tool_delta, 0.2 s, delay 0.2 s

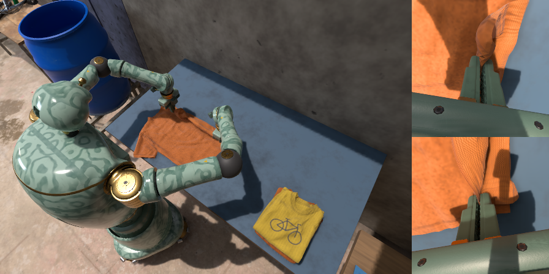R 12 987 580, 0 100 -1, 60 1 80, 3. L -260 979 787, 0 100 0, 60 0 80, 4. Base. Camera 1020, -7 85 52, 100 8 0

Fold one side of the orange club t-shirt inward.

R500492502500500500497 L500497502500500500496 B500500500
